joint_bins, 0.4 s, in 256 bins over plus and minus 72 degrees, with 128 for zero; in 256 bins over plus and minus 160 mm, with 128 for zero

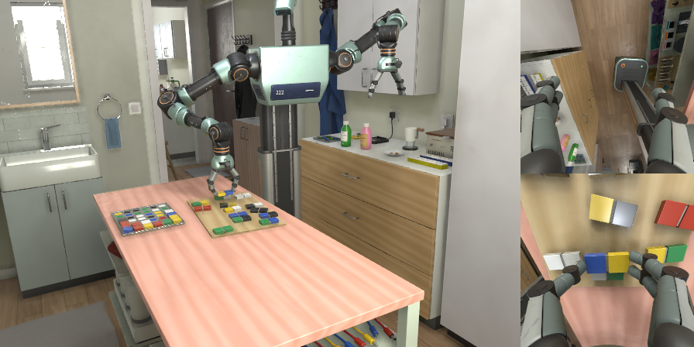R joints -35 61 127 48 -78 117, 274 -373 53, -1 0 -100, 10 -99 0, 59, tips 0 -38 145, 12 38 147, -12 38 146. L joints 13 121 139 -60 77 -48, 314 325 392, 0 0 -100, 0 -100 0, 126, tips 0 75 145, 12 -74 147, -12 -74 147. Torso joints 820. Base. Camera 1909 -718 564, -92 28 -26, 30 95 -4

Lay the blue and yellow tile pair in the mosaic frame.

138 146 94 155 144 99 89 128 128 128 128 128 128 128 128 128 128 129 128 129 127 128 255 128 128 128 128 128 128 128 128 128 128 128 128 128
